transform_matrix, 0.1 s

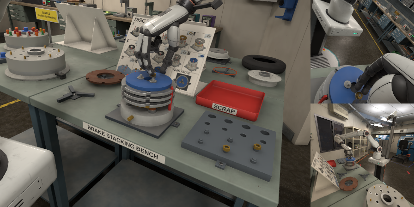R 557 -207 1045, -1 1 -100, -53 85 1, 21, tips 22 45 177, 34 87 179, 9 89 179, -14 57 94, -31 55 84. Base. Camera -93 -377 1264, 86 22 -46, 28 -96 7
matrix: -0.851 -0.526 -0.010 0.557 -0.526 0.851 0.006 -0.207 0.005 0.010 -1.000 1.045; gripper: 0.021; thumb: 0.022 0.045 0.177; index: 0.034 0.087 0.179; middle: 0.009 0.089 0.179; ring: -0.014 0.057 0.094; little: -0.031 0.055 0.084
base: 0.000 0.000 0.000

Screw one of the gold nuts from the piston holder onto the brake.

matrix: -0.723 -0.691 -0.012 0.543 -0.691 0.723 0.004 -0.231 0.006 0.011 -1.000 1.060; gripper: 0.020; thumb: 0.022 0.046 0.177; index: 0.034 0.088 0.179; middle: 0.009 0.088 0.179; ring: -0.014 0.057 0.093; little: -0.030 0.055 0.084
